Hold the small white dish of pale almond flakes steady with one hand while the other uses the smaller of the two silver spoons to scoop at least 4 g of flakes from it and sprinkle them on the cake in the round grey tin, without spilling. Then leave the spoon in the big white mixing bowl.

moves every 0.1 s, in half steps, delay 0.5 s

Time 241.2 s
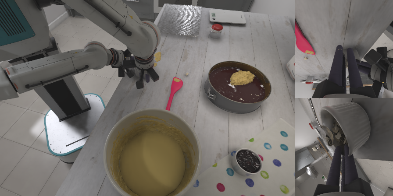C552 R489630409561557555495572431012e373574316 L496626375499595531400500496015e423499357

hold
hold
hold
hold
L500494502502500500500e506500501
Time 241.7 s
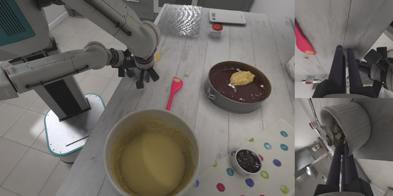C552 R489630409561557555495572431012e373574316 L496626375499595531400500496015e423499357

L502488504504500500500e511496505
L504482504508500501500e509496505
L509478505510502501500e508500501
L520476498510506501500e516500502
L531478491510508501500e529498507
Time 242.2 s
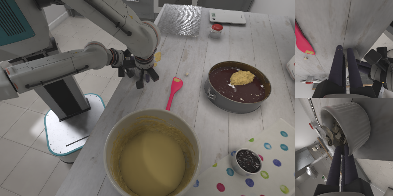C552 R489630409561557555495572431012e373574316 L496626375499595532400500496015e423499357

L544484485506512499500e545496515
L555488478502514498500e549502512
L562490471500514500500
L566492467500516500500
L566492467500518498500
